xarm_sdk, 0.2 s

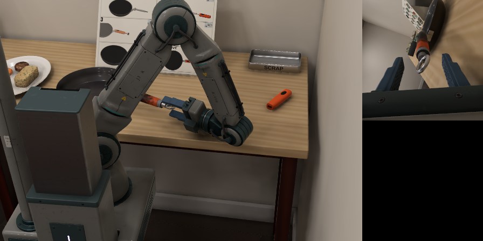R 263 -167 922, 47 88 -2, 37 -22 -90, 58. Base. Camera -997 -391 1723, 82 13 -55, 13 -99 -3
arm.set_servo_cartesian([262.8, -166.7, 922.2, -91.1, -25.3, -27.7])
arm.set_gripper_position(445)
base.move(0.0, 0.0, 0.0)

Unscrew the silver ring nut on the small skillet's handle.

arm.set_servo_cartesian([263.1, -166.8, 922.4, -91.2, -1.2, -27.8])
arm.set_gripper_position(136)
